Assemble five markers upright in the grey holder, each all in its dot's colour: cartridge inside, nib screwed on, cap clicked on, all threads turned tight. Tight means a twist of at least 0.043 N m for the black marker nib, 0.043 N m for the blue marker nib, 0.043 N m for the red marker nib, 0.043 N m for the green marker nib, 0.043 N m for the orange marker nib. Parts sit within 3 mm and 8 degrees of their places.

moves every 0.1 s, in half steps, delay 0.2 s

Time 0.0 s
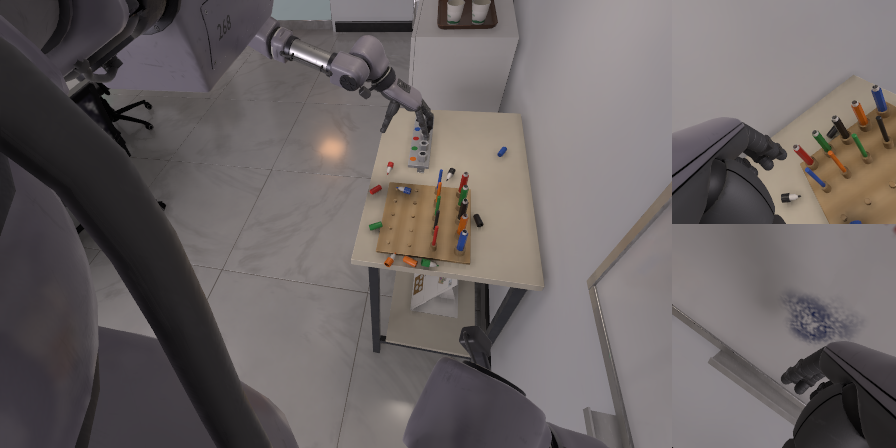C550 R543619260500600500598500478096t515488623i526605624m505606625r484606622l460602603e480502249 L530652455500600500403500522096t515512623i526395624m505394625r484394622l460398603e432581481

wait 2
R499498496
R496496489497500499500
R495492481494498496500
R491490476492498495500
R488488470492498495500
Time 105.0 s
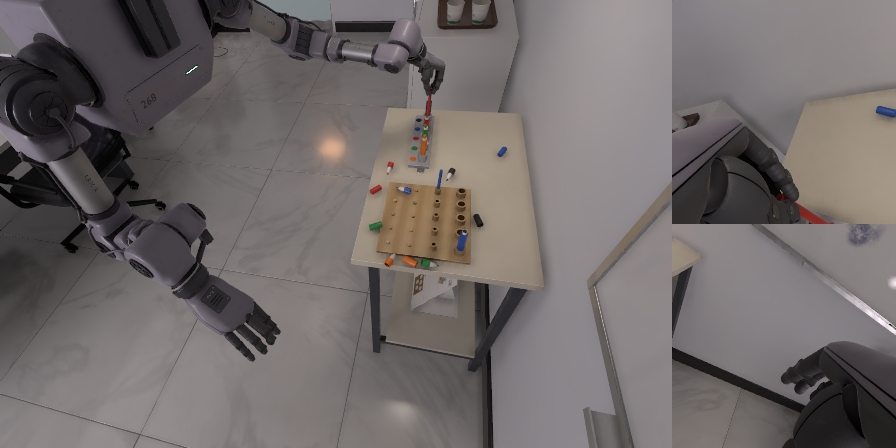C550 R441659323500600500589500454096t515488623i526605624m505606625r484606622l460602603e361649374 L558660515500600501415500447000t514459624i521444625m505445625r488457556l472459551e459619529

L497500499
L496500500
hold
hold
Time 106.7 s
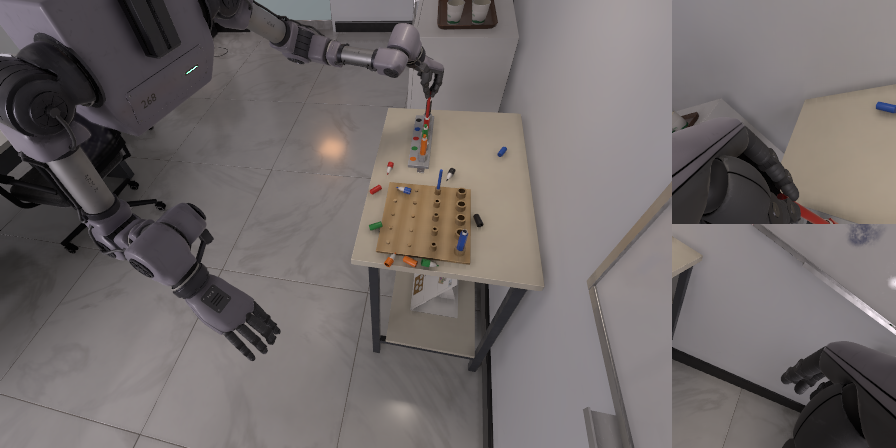C550 R441659323500600500589500454096t515488623i526605624m505606625r484606622l460602603e361649374 L557663515499600501415500447000t515458625i521444625m505445625r488457556l472459551e458621528

hold
L498504501500498500500t501493498i500505499m500503499
L500500500t500501500i500501500m500501500
L500500500500496500500i500499500m500499500
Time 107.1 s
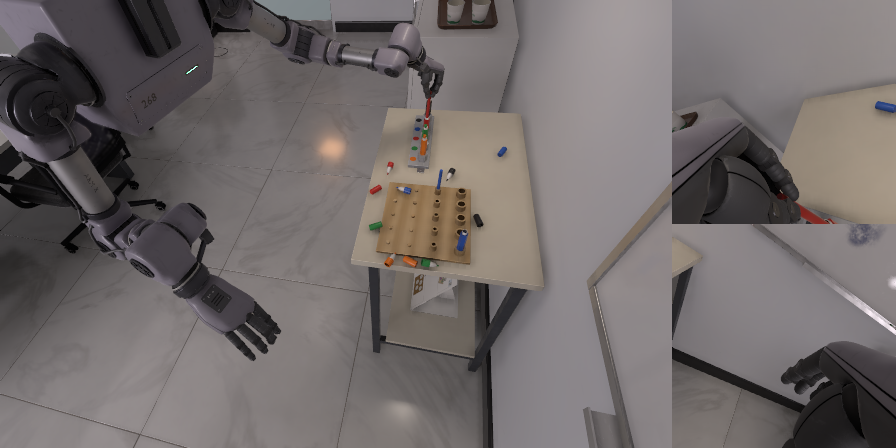C550 R441659323500600500589500454096t515488623i526605624m505606625r484606622l460602603e361649374 L557663515499600501415500447000t515459625i521444625m505445625r488457556l472459551e458621528

hold
L500502500500496500500t500500499i500499500m500498500
L500498500t500501500i500499500
L500486500t500505500i500495500m500494500
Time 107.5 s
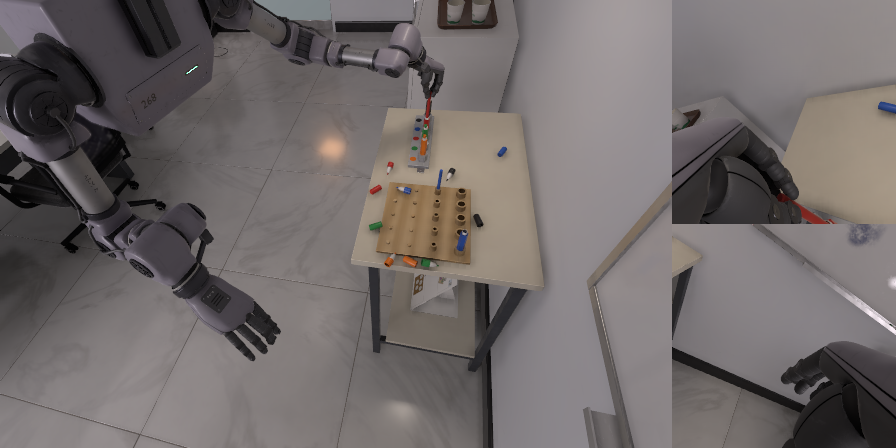C550 R441659323500600500589500454096t515488623i526605624m505606625r484606622l460602603e361649374 L557663515499600501416500445002t515461625i521443625m505444625r488457556l472459551e458621527

L501472502t500511500i501490500m500490500r500502505l500502504
L504464505t500513500i501486500m500487500r500501505l500501504
L507466506t500513499i501487500m500488500r500501505l500501504
L517478515500502500500t500511499i501489500m500489500r500501505l500501505
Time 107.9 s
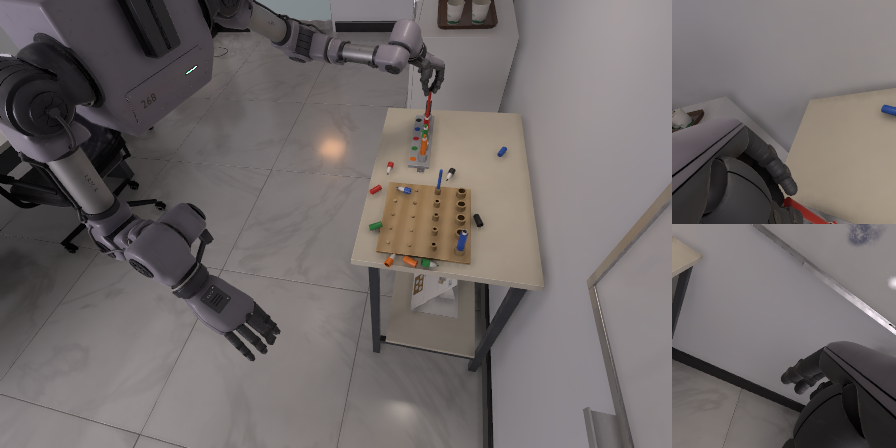C550 R441659323500600500589500454096t515488623i526605624m505606625r484606622l460602603e361649374 L558659516499600501417500444021t515470625i522433625m505435625r488459559l473461554e459619529

L525492525498504501500t500510500i501491500m500490500r500501505
L529498530497504499500i500495500m500494500r500501504l500501504
L525500525i500498500m500498500
L514500514t500502500i500501500
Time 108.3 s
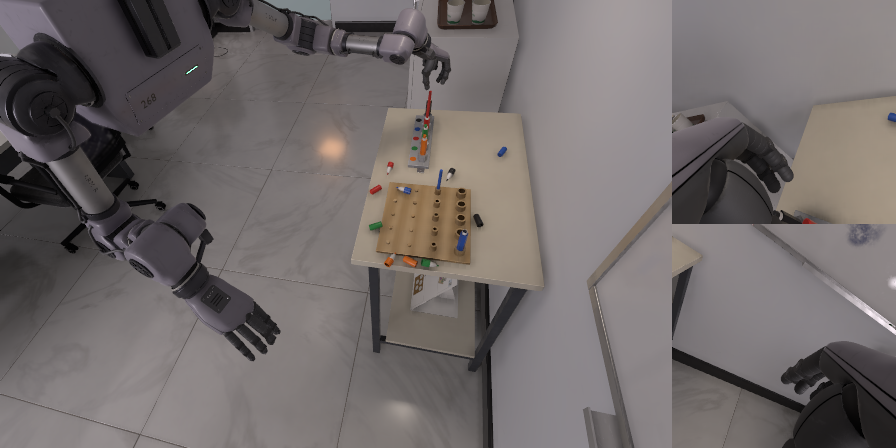C550 R441659323500600500589500454096t515488623i526605624m505606625r484606622l460602603e361649374 L562656520499600500416499446045t515482624i523421625m505422625r489459565l473462559e462615531

Li500502500r500500501
L501500502
Li500501500
hold
L501502497
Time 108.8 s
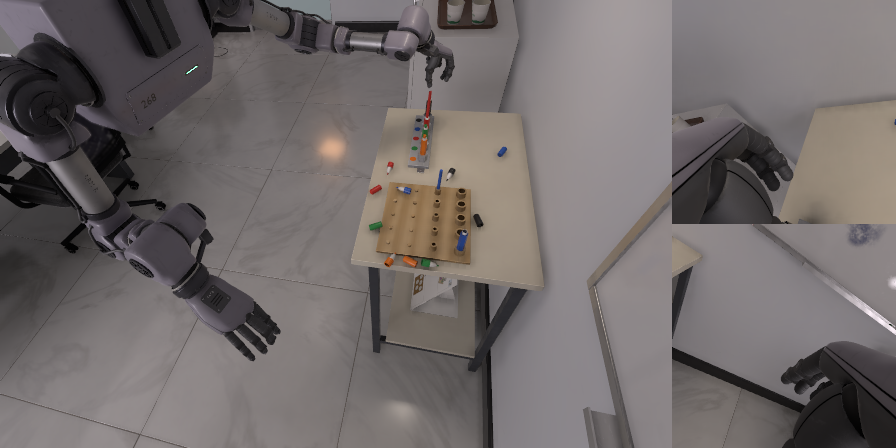C550 R440659323500600500589500454096t515488623i526605624m505606625r484606622l460602603e361649374 L564656522500600500416500446046t515484624i523423625m505422625r489460566l473462560e463615530

L503506492502502499500
L505510490
L503512492
L501512497
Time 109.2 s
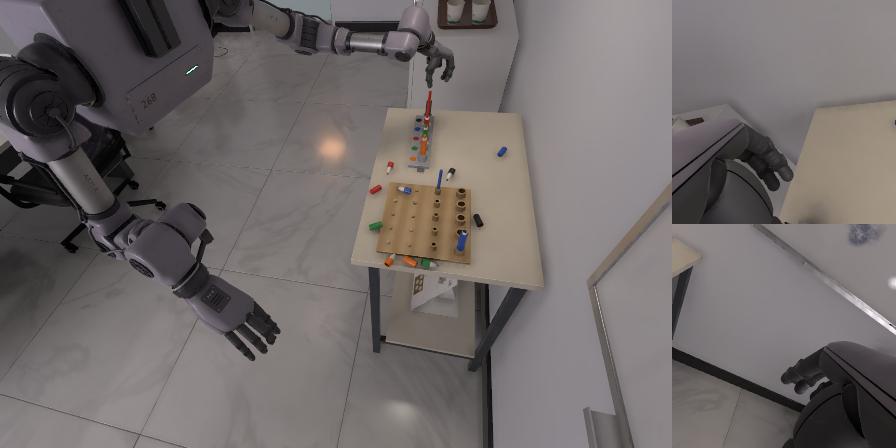C550 R441659323500600500589500454096t515488623i526605624m505606625r484606622l460602603e361649374 L565657521500600500415500447046t515484624i523423625m505422625r489460566l473462560e464617528

L497510499
L497508497
L494512496
L494516496
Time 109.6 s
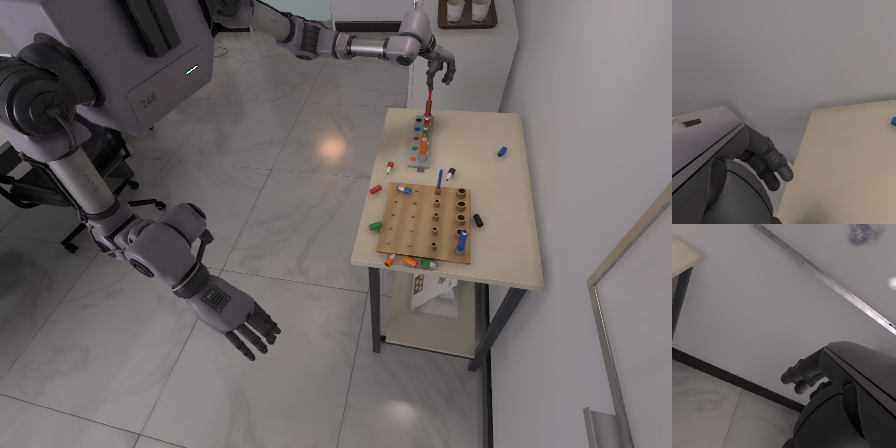C550 R441659323500600500589500454096t515488623i526605624m505606625r484606622l460602603e361649374 L565658520500600500415500447046t515484624i523423625m505422625r489460566l473462560e464618527

L493520498
L494526500
L494530500
L494536500
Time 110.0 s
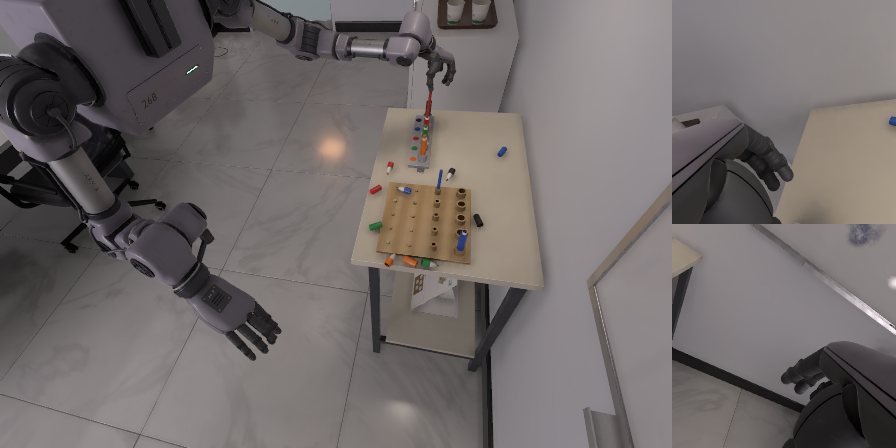C550 R441659323500600500589500454096t515488623i526605624m505606625r484606622l460602603e361649374 L565658519500600500415500447046t515483624i523423625m505422625r489460566l473462560e463619527

L493552498502500499500
L491570499
L491578499
L491578499t501501501
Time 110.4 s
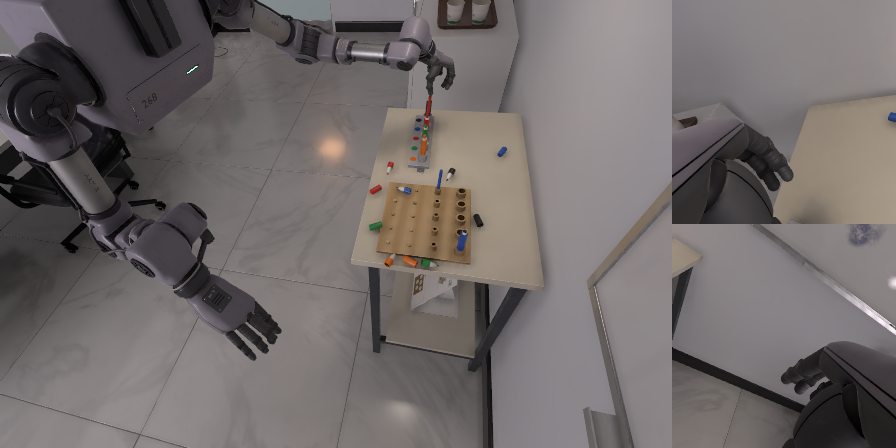C550 R441659323500600500589500454096t515488623i526605624m505606625r484606622l460602603e361649374 L565664520500600500415500447046t515483624i523423625m505422625r489460566l473462560e463622523

L491576499
L491570499
L489552500
L489538500t500498500
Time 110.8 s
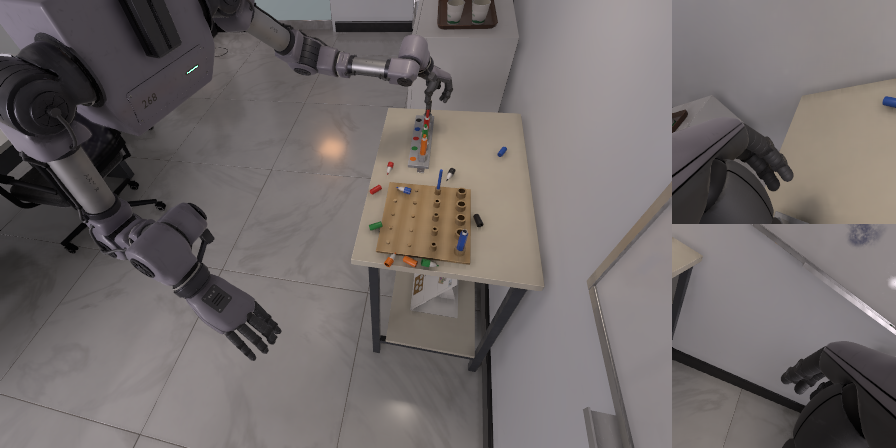C550 R441659323500600500589500454096t515488623i526605624m505606625r484606622l460602603e361649374 L565675520500600500415500447048t515485624i523423625m505422625r489460566l473462560e462626519

L489532500503498497500
L487534499
Lt500496501
Lt501495501
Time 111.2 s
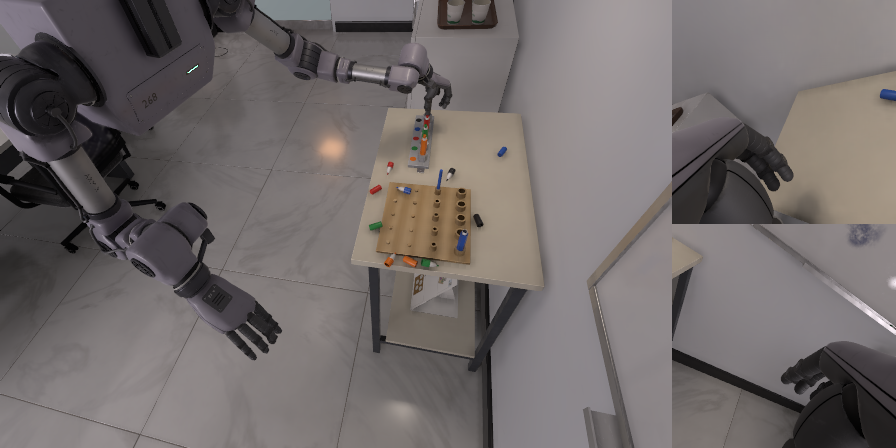C550 R441659323500600500589500454096t515488623i526605624m505606625r484606622l460602603e361649374 L565679520501600500415500447049t515487624i523423625m505422625r489460566l473462560e461628516

Lt501495501
Lt501494501
L486532501t501496500i500503500m500502500
L489522500t501494500i500505500m500504500
L492512501502500499500t501491500m500504500
L496506501t500495500i500505500m500504500
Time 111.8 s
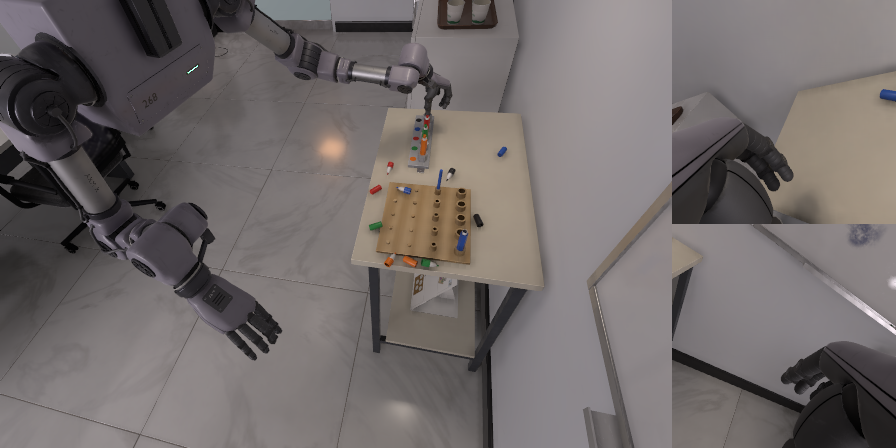C550 R441659323500600500589500454096t515488623i526605624m505606625r484606622l460602603e361649374 L565679519500600500415500447047t515486625i523424625m505423625r489460566l473462560e462628517

L498494501t500495500i500504500m500504500
L499480498t500495500m500504500
L500472483501506497500t500495500
L500478455502514499500t501489498i500505499m500504499r500500499l500500499
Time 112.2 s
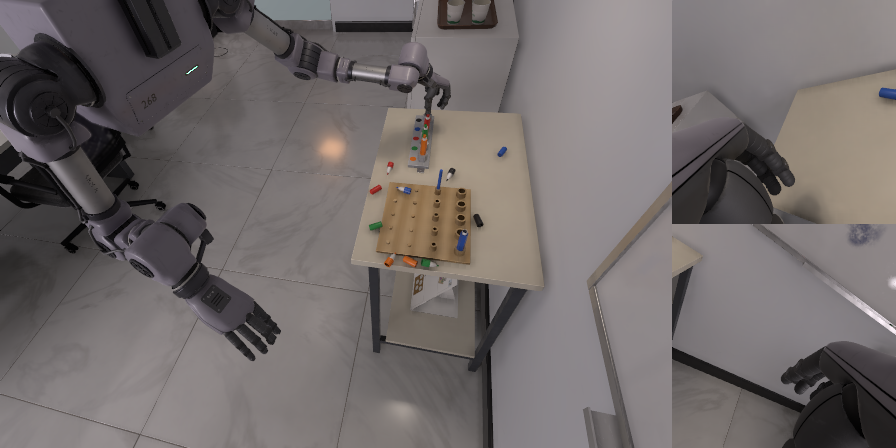C550 R441659323500600500589500454096t515488623i526605624m505606625r484606622l460602603e361649374 L565679519499600500415499447037t515480625i523429625m505428625r489460566l473462560e462628517

L500488423500522500500t500499500i500501500m500500501r500501500l500501500
L499496393500530500500t500494499i500503500m500502500
L499500376500536500500t499503501i500498501m500499501
L497502372500538500500
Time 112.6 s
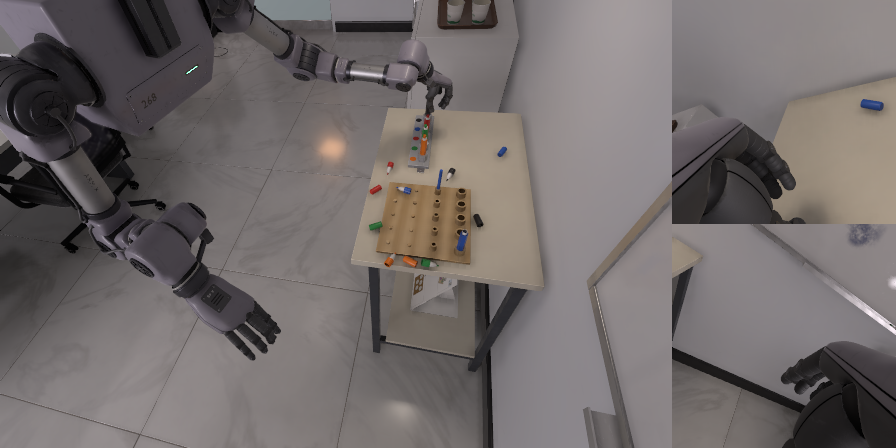C550 R440659323500600500589500454096t515488623i526605624m505606625r484606622l460602603e361649374 L564674508500600500409500457026t515473624i522433625m505431625r489460566l473462559e461631512

L497502372500538500500i500498500
L497502372498538501500t500502500
L500500367498540501500
L499502371500538500500
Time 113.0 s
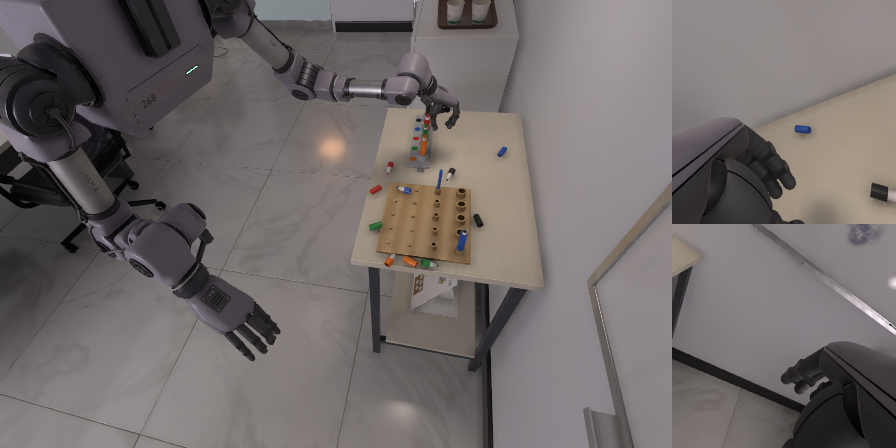C550 R440659323500600500589500454096t515488623i526605624m505606625r484606622l460602603e361649374 L564674484500600501402500480028t515474625i522432626m505431625r489460566l473463560e461637500

L499502371500538500500
L497502370498538501500
L497502372498538501500
L498500370500538500500
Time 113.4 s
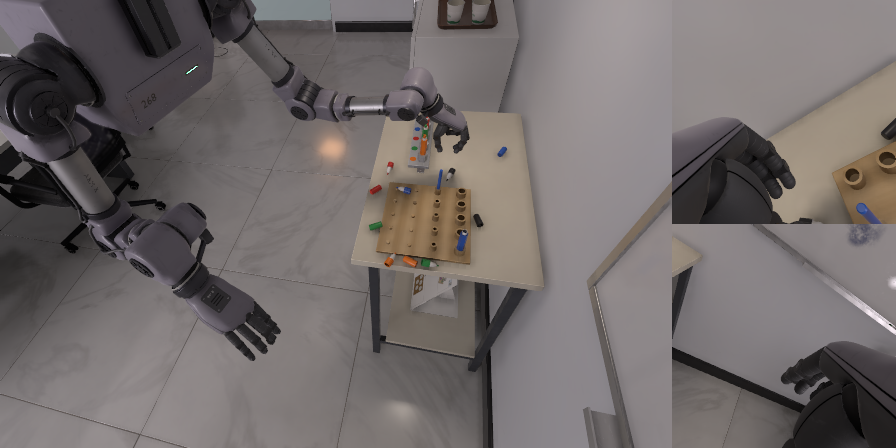C550 R440659323500600500589500454096t515488623i526605624m505606625r484606622l460602603e361649374 L563675453500600501401500512029t515475624i522431625m505431625r489460566l473463560e463640476

L498500370500538500500
L498500368500538500500
L497502372498538501500
L499502371498538501500
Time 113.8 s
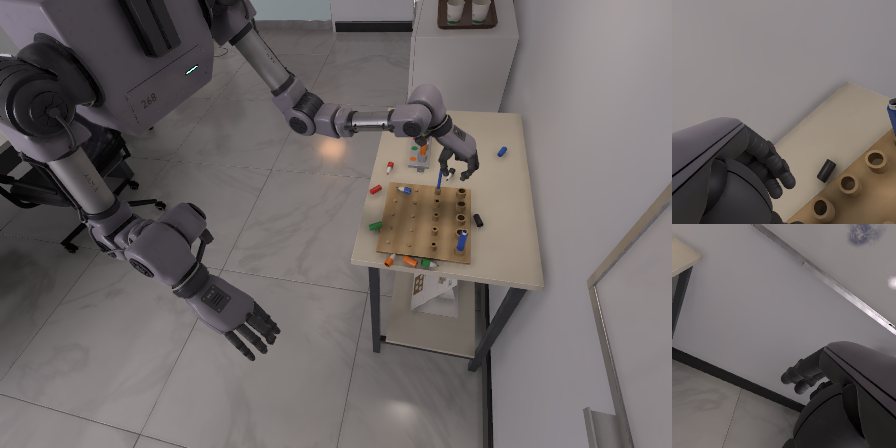C550 R440659323500600500589500454096t515488623i526605624m505606625r484606622l460602603e361649374 L563675429500600501407500536030t515476624i522431625m505431625r489460566l473463560e464638461

L498502380500536500500
L499504397499530498500
L497512422497522499500
L498522458498512501500
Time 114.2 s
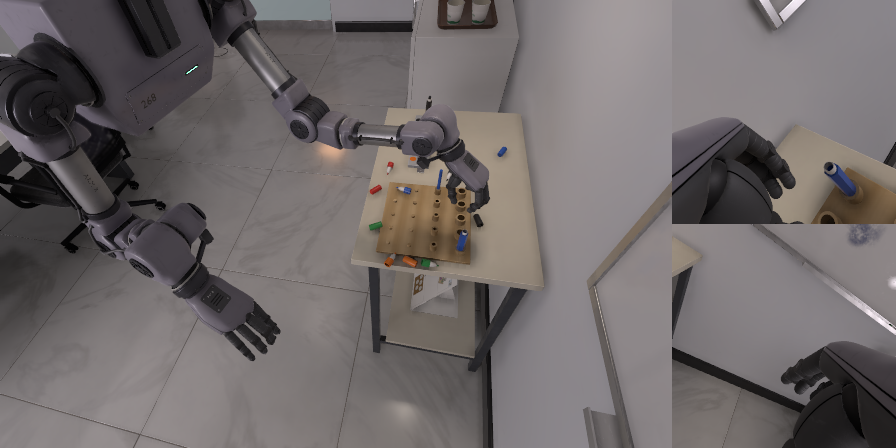C550 R441659323500600500589500454096t515488623i526605624m505606625r484606622l460602603e361649374 L563675400500600501422499562030t515476624i522431625m505431625r489460566l473463560e470629442

L500526483500506500500
hold
L500506500
hold
